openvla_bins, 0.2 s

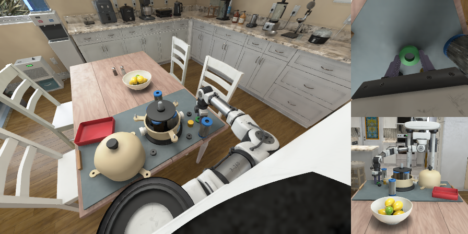R 167 11 816, 0 65 76, 11 76 -64, 49. Base. Head -27 49. Camera 653, 0 -66 -75

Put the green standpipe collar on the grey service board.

128 128 128 128 128 128 161 128 128 128 128 128
